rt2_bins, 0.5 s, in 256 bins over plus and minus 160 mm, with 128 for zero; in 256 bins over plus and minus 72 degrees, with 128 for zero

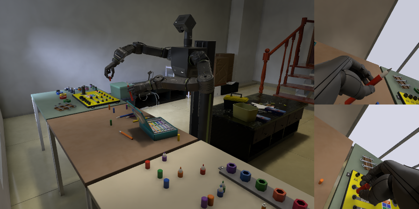R 641 -128 220, 0 0 -100, 100 -10 0, 5, tips 12 30 104, 20 47 105, 5 46 105, -8 36 49, -18 34 44. L 572 150 185, 46 -80 -39, -87 -49 -1, 7, tips 13 -29 104, 20 -48 106, 6 -49 105, -9 -36 47, -18 -35 42. Base. Camera 949 1436 517, -39 -87 -31, -91 41 0

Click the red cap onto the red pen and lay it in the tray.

0 113 180 126 128 128 142 255 128 128 128 128 128 128 128 128 128 128 128 128 128 128 128 131 87 95 105 115 144 255 128 128 128 128 128 128 128 128 128 128 128 128 128 128 128 128 128 128
